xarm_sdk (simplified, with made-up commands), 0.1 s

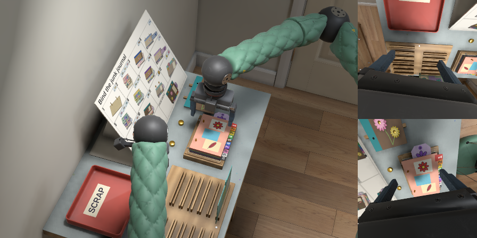R 709 -131 90, 0 -1 -100, -99 -17 0, 110. L 730 206 164, 0 0 -100, 0 -100 0, 110. Base. Camera 275 971 1524, 28 -56 -78, -88 -48 3
right.set_servo_cartesian([709.2, -130.7, 89.5, 180.0, -0.4, -80.3])
right.set_gripper_position(850)
left.set_servo_cartesian([730.2, 206.4, 163.8, -179.9, 0.1, 0.0])
left.set_gripper_position(850)
base.move(0.0, 0.0, 0.0)

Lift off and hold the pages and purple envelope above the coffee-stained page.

right.set_servo_cartesian([694.6, -107.8, 90.1, 180.0, 0.3, -80.3])
left.set_servo_cartesian([730.3, 206.7, 163.6, -180.0, 0.1, 0.0])
